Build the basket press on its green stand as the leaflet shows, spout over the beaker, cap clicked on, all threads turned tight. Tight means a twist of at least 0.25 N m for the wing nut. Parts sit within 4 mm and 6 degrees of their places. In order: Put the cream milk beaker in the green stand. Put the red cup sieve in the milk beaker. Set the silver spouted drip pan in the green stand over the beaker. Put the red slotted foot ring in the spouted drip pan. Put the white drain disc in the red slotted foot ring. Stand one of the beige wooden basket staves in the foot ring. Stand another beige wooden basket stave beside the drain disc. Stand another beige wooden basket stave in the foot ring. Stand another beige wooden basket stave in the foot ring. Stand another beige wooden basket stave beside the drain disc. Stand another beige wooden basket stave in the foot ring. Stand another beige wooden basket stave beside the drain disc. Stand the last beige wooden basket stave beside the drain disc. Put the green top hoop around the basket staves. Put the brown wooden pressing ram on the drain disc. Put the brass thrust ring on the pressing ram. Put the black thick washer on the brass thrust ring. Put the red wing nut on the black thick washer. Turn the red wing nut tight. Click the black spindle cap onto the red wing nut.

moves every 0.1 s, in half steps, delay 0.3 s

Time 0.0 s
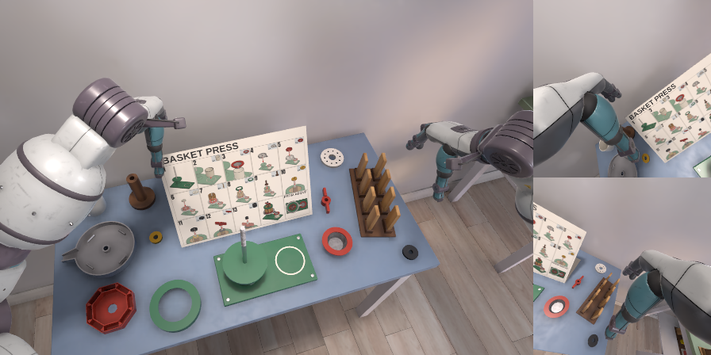C556 R599666367500600500485500599119t521486652i530630654m506630655e683673287 L448660377500600500515500401119t522514652i530370654m506370654e380661279

hold
R500496500 L500496500
R500486500e495498506 L502486499e507512512
R500472497e492492509 L500472497e515510519
R499460498e492480509 L499460498e516498518
R500452497e488474511 L499450498e519488518
R502446499e487472513 L502448499e522484519
R500448500e490466507 L500448500501500502500e517476512
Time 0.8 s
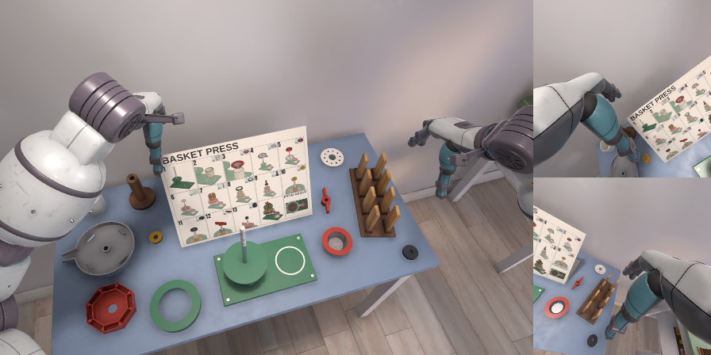C556 R599660367500600500485500599119t521486652i530630654m506630655e681671288 L448655377500600500515500401119t522514652i530370654m506370654e382662282

R500456500502500499500e494462502 L501456502e513472507
R500454500e496462501 L500456500e512470506
R500454500e494460502 L500454500e512468506
R498452501e494460502 L500452500e513468507
R500454500e496460501 L500454500e512468506
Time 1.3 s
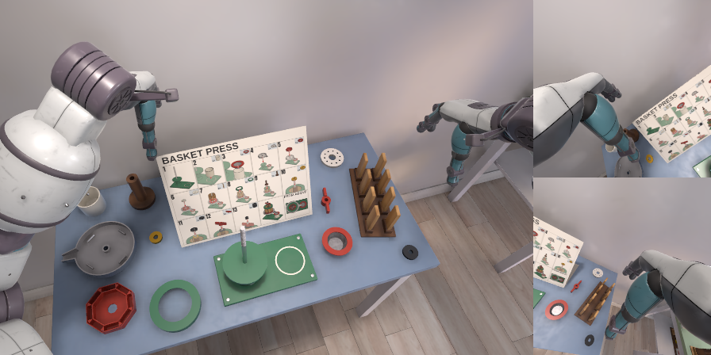C556 R599647367500600501485499599119t521486652i530630654m506630655e679662290 L448641376499600501515501401119t522514652i530370654m506370654e386656285

R500452500e496460501 L500454500e512468506
R500454500e496458501 L500452500e513468507
R500458500e497462500 L500460500e512472506
R500462500e497466500 L500464500e511474504
R500462500e497466500 L500464500e511474504
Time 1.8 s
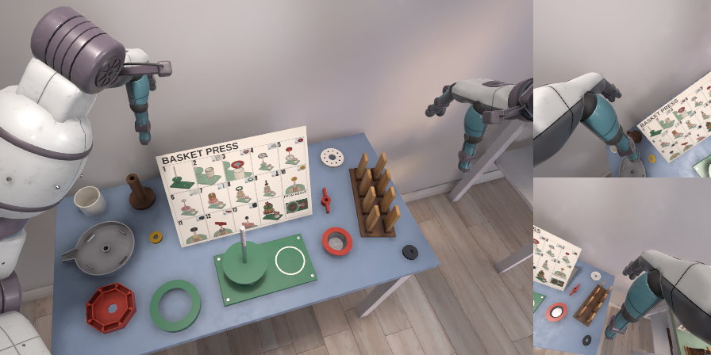C556 R599634367500600501485499599119t521486652i530630654m506630655e678651291 L448628376500600501515501401119t522514652i530370654m506370654e390647287

R498468501e497470500 L501468502e511476504
R498472501e497472500 L501470502e514480505
R500474503e500468493 L501474502e514482505
R501484502498500501500e503472490 L500484503e512490503
R501496502e501490494 L498500501497500500500e512506506
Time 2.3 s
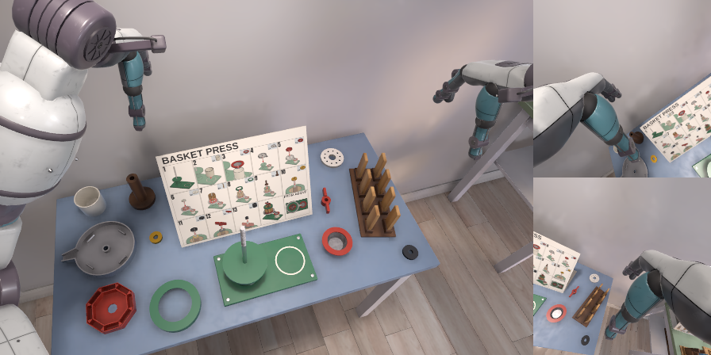C556 R599625367500600501485499599119t521486652i530630654m506630655e677642291 L448620377499600501515501401119t522514652i530370654m506370654e393641288

hold
L500502503
R500498500
hold
hold
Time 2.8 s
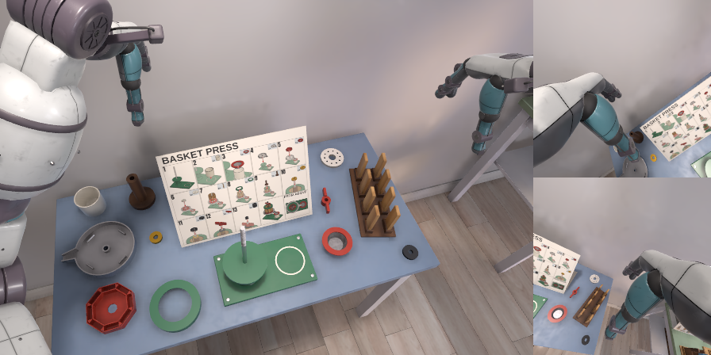C556 R599623368500600500485500599119t521486652i530630654m506630655e677639289 L448619377500600500514500401119t522514652i530370654m506370654e395641289

B500498502
B501493506
R501500502 B503488510
B504483514
B505478518
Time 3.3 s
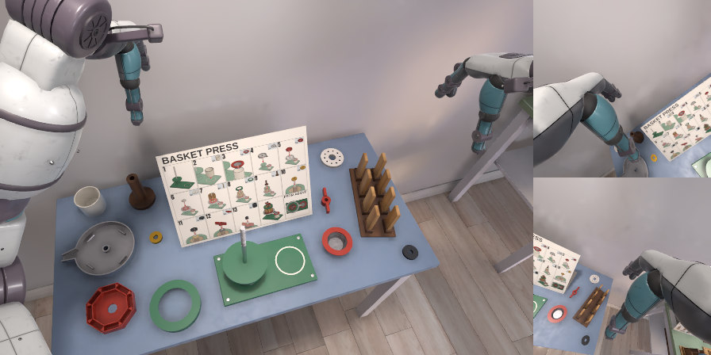C556 R598623368500600500484500599119t521486652i530630654m506630655e677639291 L447618376500600500515500401119t522514652i530370654m506370654e395641288

B506474522
B507471525
B507468527
B508465529
B509463531
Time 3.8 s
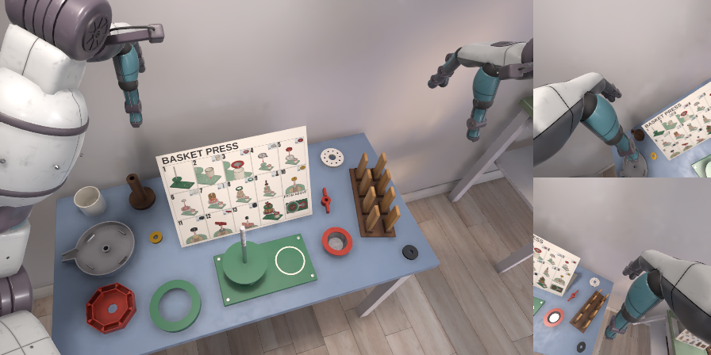C556 R597623377500600500478500597119t521486652i530630654m506630655e681639305 L446618375500600500522500402119t522514652i530370654m506370654e400641283

B509462532
B509462532
B509463532
B509463531
B508465530
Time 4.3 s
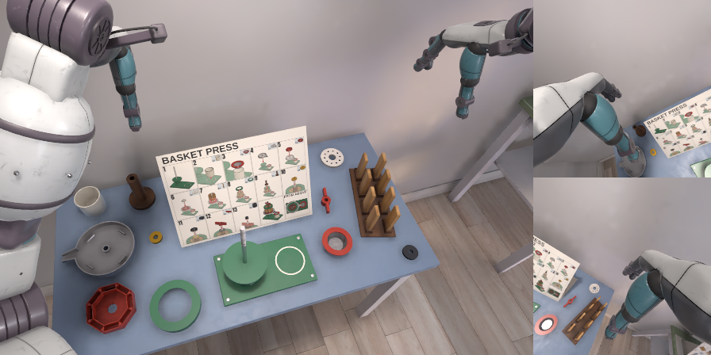C556 R595623391500600500467500594119t521486652i530630654m506630655e686639329 L444618372500600500533500406119t522514652i530370654m506370654e409641275

B507467528
B507470526
B506473522
B505477519
B504481516
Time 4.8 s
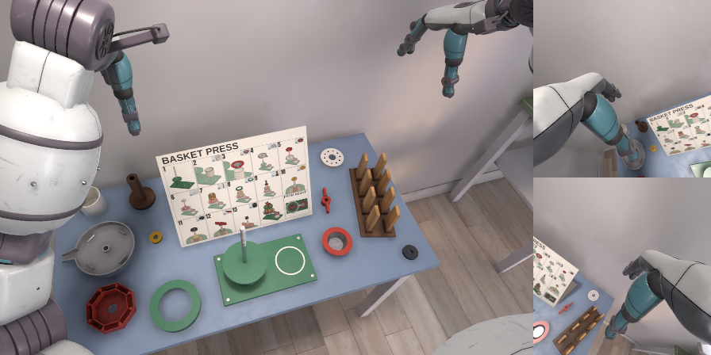C556 R590623404500600500457500590119t521486652i530630654m506630655e687639352 L443618369500600500543500410119t522514652i530370654m506370654e418641269

B503486512
B502491507
B501496503
hold
hold
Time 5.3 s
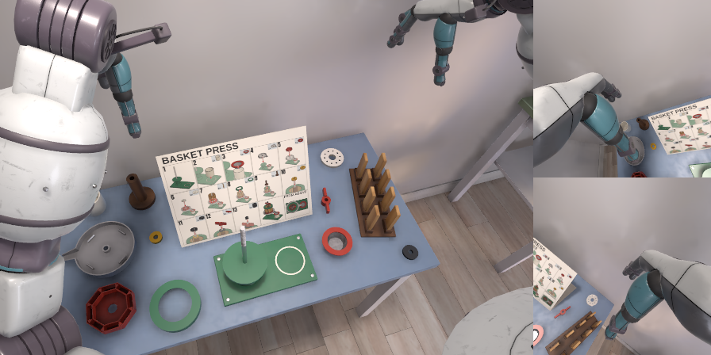C556 R587623411500600500452500588119t521486652i530630654m506630655e687639364 L442618368500600500547500412119t522514652i530370654m506370654e422641267

hold
hold
hold
L486526508t500497501i500503501m500503500e489496478
L471554515t500494501i500506501m500507500e476488453
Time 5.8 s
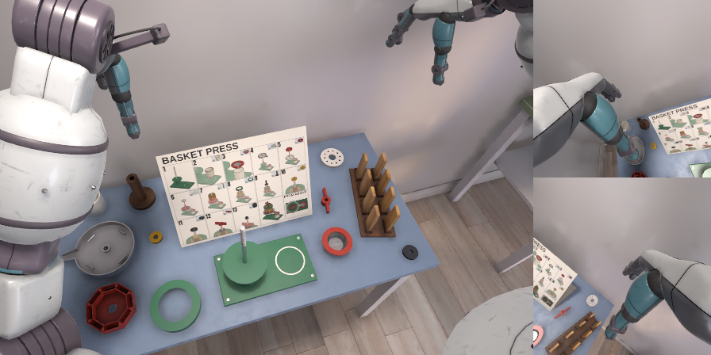C556 R587623410500600500452500588119t521486652i530630654m506630655e687639364 L442618367500600500548500412119t522514652i530370654m506370654e422641266

L453578518t500491501i500509501m500510500e475502444
L446588521i500510500m500511500e482526453
L444598525502498499500t500495500i500504500m500505500
L443600528502498499500t500495500i500503500m500504500
L443598528503498498500t500493501i500503500
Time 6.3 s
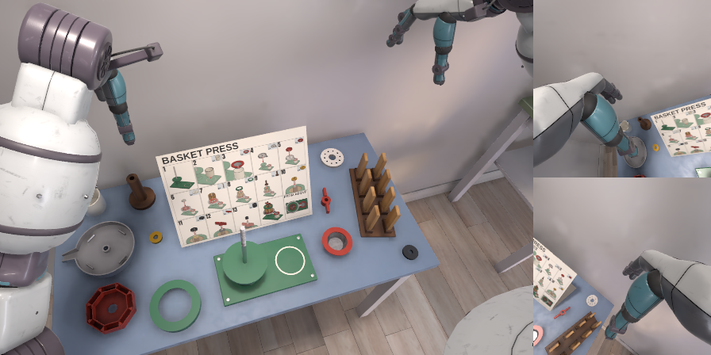C556 R587623410500600500452500588119t521486652i530630654m506630655e687639364 L434632371499600499548500412104t522505653i530381655m506380654e418642257

L444596525503498498500t500499500i500500499
L441596522502496499500t500497500i500501500m500501500
L439594522502494499500t500501500i500499500
L437594523503494498500
L437594523505492496500
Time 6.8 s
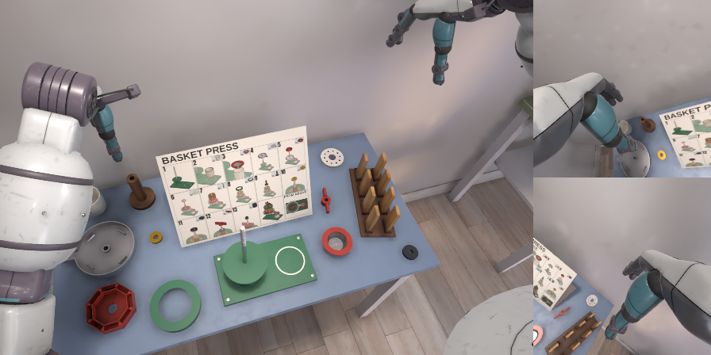C556 R587623410500600500452500588119t521486652i530630654m506630655e687639364 L419658378502600500549499413096t522500654i530383654m506384654e418654253

L436594521505490496500
L433592521505488496500
L429588519506484495500
L428584515510480493500
L430574508513476490500
